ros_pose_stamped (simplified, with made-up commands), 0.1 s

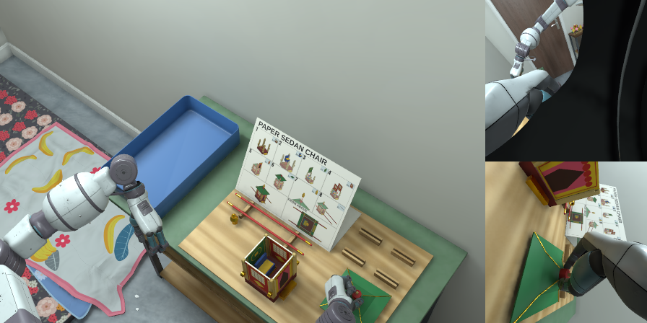R 806 -180 79, 57 -36 -74, 53 85 -1, 11, tips 22 36 153, 23 80 154, 9 54 93. L 533 399 215, -21 -1 -98, 13 99 -4, 40, tips 22 -28 153, 30 -88 154, 6 -88 155. Base. Camera 97 -447 1761, 44 41 -80, 60 -80 -8
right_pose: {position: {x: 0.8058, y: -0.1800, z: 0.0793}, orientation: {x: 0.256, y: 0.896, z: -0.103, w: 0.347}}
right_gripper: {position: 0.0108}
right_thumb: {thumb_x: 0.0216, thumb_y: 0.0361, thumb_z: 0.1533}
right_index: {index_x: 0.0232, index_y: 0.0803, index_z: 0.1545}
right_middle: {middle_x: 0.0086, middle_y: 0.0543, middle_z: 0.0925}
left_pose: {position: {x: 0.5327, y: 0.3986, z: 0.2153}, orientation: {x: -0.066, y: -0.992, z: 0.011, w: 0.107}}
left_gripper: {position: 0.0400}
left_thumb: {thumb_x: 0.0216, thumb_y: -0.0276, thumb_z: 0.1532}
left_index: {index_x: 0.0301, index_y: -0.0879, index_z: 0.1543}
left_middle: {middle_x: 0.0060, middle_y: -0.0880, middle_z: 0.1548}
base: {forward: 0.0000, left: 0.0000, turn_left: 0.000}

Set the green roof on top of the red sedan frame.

right_pose: {position: {x: 0.8054, y: -0.1791, z: 0.1043}, orientation: {x: 0.256, y: 0.896, z: -0.103, w: 0.347}}
right_gripper: {position: 0.0000}
right_thumb: {thumb_x: 0.0226, thumb_y: 0.0481, thumb_z: 0.1503}
right_index: {index_x: 0.0252, index_y: 0.0693, index_z: 0.1514}
right_middle: {middle_x: 0.0086, middle_y: 0.0532, middle_z: 0.0889}
left_pose: {position: {x: 0.5325, y: 0.3987, z: 0.2152}, orientation: {x: -0.066, y: -0.992, z: 0.011, w: 0.107}}
left_thumb: {thumb_x: 0.0217, thumb_y: -0.0273, thumb_z: 0.1532}
left_index: {index_x: 0.0301, index_y: -0.0872, index_z: 0.1543}
left_middle: {middle_x: 0.0060, middle_y: -0.0874, middle_z: 0.1548}
base: {forward: -0.0001, left: 0.0000, turn_left: 0.000}
